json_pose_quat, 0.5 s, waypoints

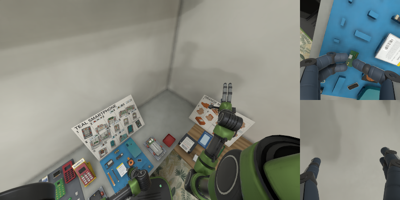R 500 -538 1274, 87 -46 20, -3 34 94, 126, tips 0 -75 146, 12 74 147, -12 74 147. L 226 93 771, 6 9 -99, 60 79 11, 7, tips 0 13 130, 12 -12 131, -12 -12 130. Base. Camera 111 -11 1707, 67 -9 -73, -13 -99 0
{"right": {"position": [0.500, -0.538, 1.274], "rotation": [0.713, 0.490, 0.403, 0.298], "gripper": 0.126, "thumb": [0.000, -0.075, 0.146], "index": [0.012, 0.074, 0.147], "middle": [-0.012, 0.074, 0.147]}, "left": {"position": [0.226, 0.093, 0.771], "rotation": [0.017, 0.320, 0.946, 0.052], "gripper": 0.007, "thumb": [0.000, 0.013, 0.130], "index": [0.012, -0.012, 0.131], "middle": [-0.012, -0.012, 0.130]}, "base": [0.000, 0.000, 0.000]}

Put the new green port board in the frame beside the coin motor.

{"right": {"position": [0.500, -0.539, 1.274]}, "left": {"position": [0.226, 0.093, 0.763], "rotation": [0.017, 0.320, 0.946, 0.051], "gripper": 0.006, "thumb": [0.000, 0.011, 0.130], "index": [0.012, -0.010, 0.131], "middle": [-0.012, -0.010, 0.131]}}
